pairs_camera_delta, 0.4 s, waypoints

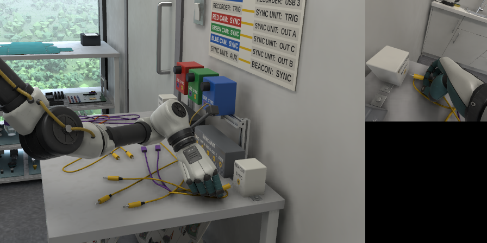R 82 178 1027, 37 86 37, 27 28 -92, 0, tips 17 37 106, 20 53 108, 7 45 62, -10 43 55, -22 42 50. Base. Camera 494, 3 -95 -31

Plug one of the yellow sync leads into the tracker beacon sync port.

position x=+8 y=-4 z=+0 thumb thumb_x=+1 thumb_y=+6 thumb_z=-3 index index_x=+1 index_y=-6 index_z=-4 middle middle_x=+0 middle_y=+0 middle_z=+0 ring ring_x=+0 ring_y=-1 ring_z=+0 little little_x=+0 little_y=+0 little_z=+0 | base forward=+0 left=+0 turn_left=+0.0
